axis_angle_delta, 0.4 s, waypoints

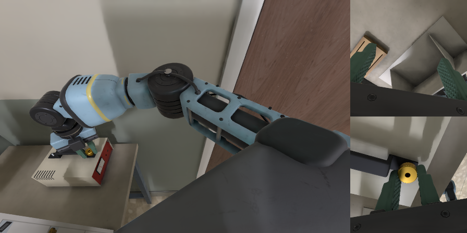R 511 85 117, 0 0 -100, 1 -100 0, 25. L 328 381 322, 0 0 -100, 0 -100 0, 90. Base. Camera 122 -42 565, 61 -36 -70, -51 -86 0

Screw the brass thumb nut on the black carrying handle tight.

right position: 0.1 -0.2 0.1; rotation: 0.00 0.00 1.00 34.6; gripper: 4.0
left position: 0.0 0.0 0.0
base: 0.0 0.0 0.0
